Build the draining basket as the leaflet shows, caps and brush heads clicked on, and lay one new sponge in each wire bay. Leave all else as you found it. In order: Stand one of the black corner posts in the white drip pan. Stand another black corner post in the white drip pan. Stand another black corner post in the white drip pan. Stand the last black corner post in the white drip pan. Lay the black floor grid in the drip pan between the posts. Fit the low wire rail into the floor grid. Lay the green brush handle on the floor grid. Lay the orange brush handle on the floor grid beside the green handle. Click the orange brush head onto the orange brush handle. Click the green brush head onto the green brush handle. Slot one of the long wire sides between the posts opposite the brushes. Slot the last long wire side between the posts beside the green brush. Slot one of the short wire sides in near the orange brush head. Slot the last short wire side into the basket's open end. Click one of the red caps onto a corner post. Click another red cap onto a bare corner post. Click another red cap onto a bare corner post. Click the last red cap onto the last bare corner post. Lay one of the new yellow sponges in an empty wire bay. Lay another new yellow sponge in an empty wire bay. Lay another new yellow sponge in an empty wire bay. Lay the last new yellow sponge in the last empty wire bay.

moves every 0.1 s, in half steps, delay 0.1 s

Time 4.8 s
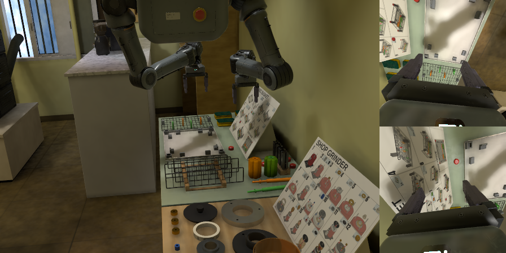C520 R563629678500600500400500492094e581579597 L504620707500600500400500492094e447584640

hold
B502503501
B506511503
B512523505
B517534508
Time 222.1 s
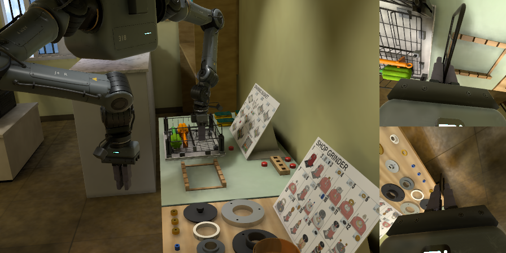C520 R447628477499600500402499520012e389534440 L507658641500600500509500400008e524530690

L495488551
L497508528
L499518511
L498522504
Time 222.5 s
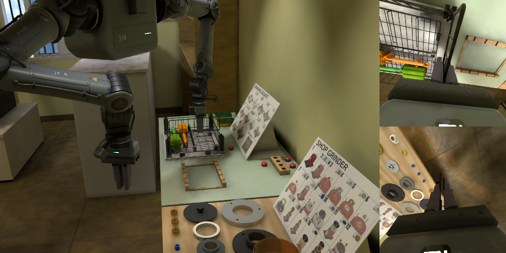C520 R447628477499600500402499520012e389534440 L506655653500600500509500400008e521521695

hold
L500504500
hold
hold
hold
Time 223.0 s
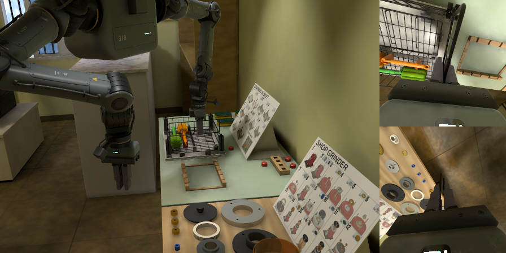C520 R447628477499600500402499520012e389534440 L506658653500600500509500400008e522523694

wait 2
L500508500
L498514501503502500500
L498516501
L500516500
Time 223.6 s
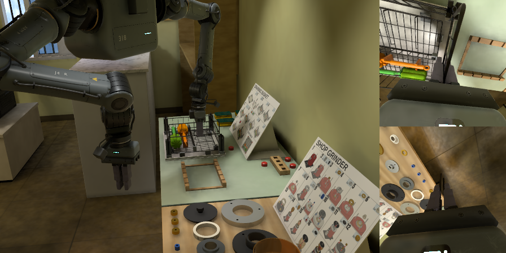C520 R447628477499600500402499520012e389534440 L506660654500600501508501400008e522525693

L500514500
L500512500
L500512500
L500510500
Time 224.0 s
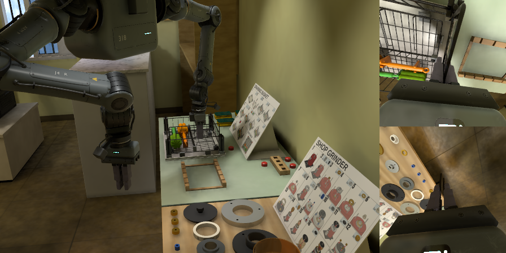C520 R447628477499600500402499520012e390534440 L506663654500600501508501400008e522528692

L500506500
hold
hold
hold
L500514500
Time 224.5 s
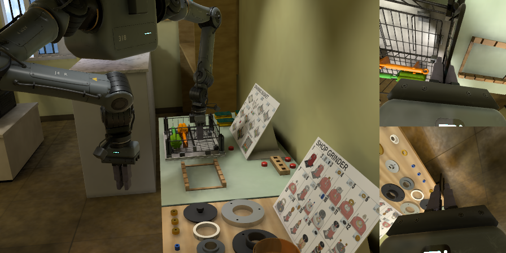C520 R447628477499600500402499520012e390534440 L506664653500600501508501400008e523529692

L500530500
L499538498
L498538501503500500500
L500538503e508534481
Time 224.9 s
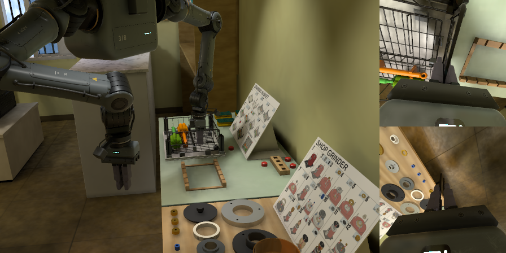C520 R447628477499600500402499520012e389534440 L506671654500600501508501400008e523534690

L502536499
L500526500
L498518501
L500514500
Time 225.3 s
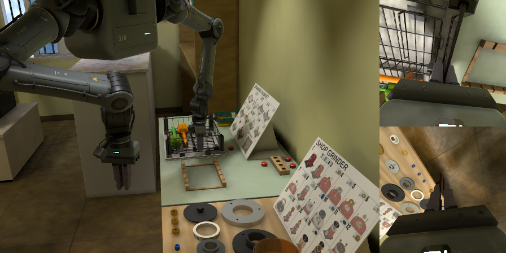C520 R447628477499600500402499520012e390534440 L505678654499600502508502400008e524541687

L501510502
L500506500
hold
hold
L500500500
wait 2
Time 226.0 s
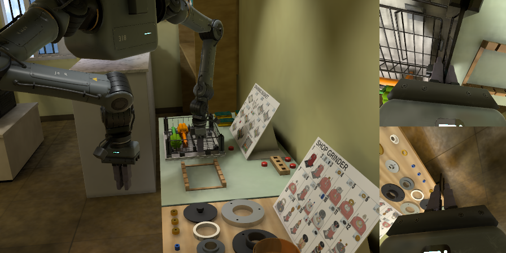C520 R447628477499600500402499520012e389534440 L506680654499600502508502400008e524543686

hold
L500500500500500500510
L500500500500500500506
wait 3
L500488500
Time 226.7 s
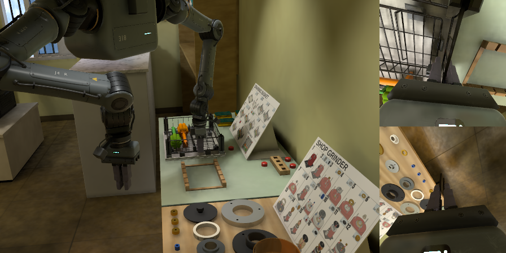C520 R447628477499600500402499520012e389534440 L506680654499600502508502400014e524543686

L500472500
L501462502
L501458502
L500454500
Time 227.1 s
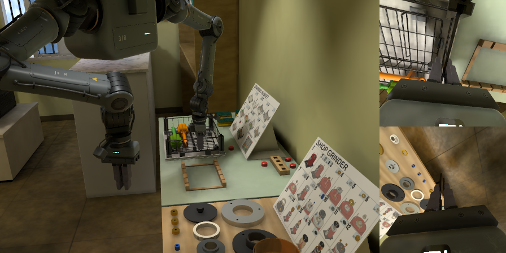C520 R448628477499600500402500520012e389534440 L506675654499600502508502400014e524538688

L500454500
L500456500
L500456500
L500450500
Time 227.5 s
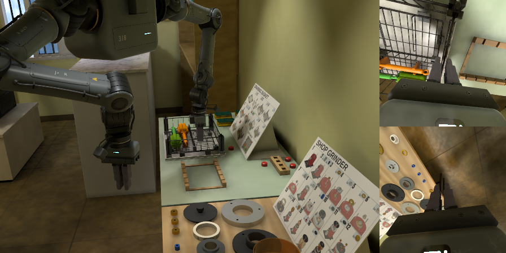C520 R447628477499600500402499520012e389534440 L506664654500600502508502400014e523530692

L500444500
L500450500
L500462500
L499478498
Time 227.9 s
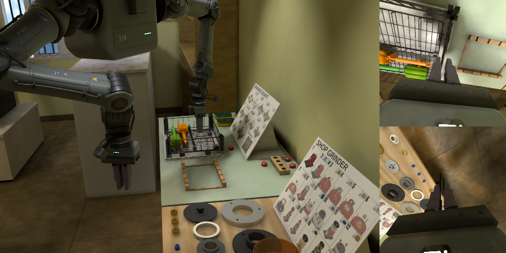C520 R447628477499600500402499520012e389534440 L506653654500600502508502400014e521520695

L500492500
hold
hold
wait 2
L499502498
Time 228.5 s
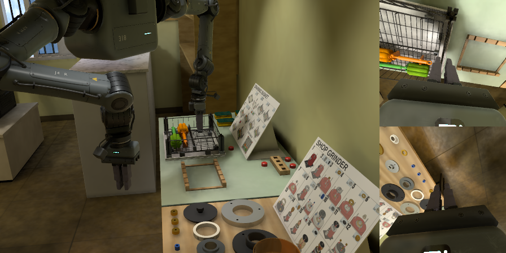C520 R447628477499600500402499520012e389534440 L506650654499600502508502400014e520517696

hold
hold
hold
B504494500
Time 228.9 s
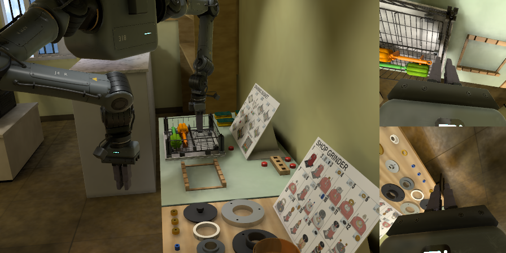C520 R447628477499600500402499520012e389534440 L506650654499600502508502400014e520517696

B513483500
B521472500
B523468500
B520473500
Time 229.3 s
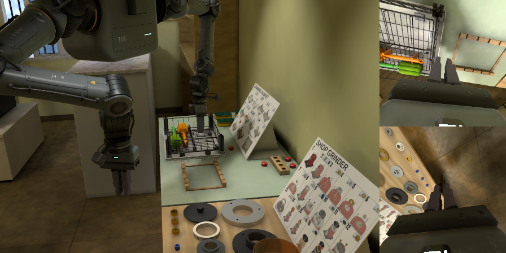C520 R449628466500600500402500520012e390534432 L507650643500600502508502400014e521517687

B512485500
hold
hold
hold
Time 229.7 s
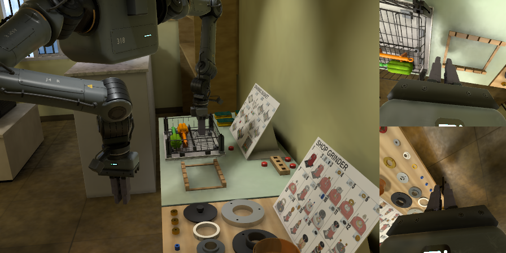C520 R449628459499600500402499520012e391534422 L507650636499600502508502400014e522517677

hold
hold
hold
L513500513500506500532
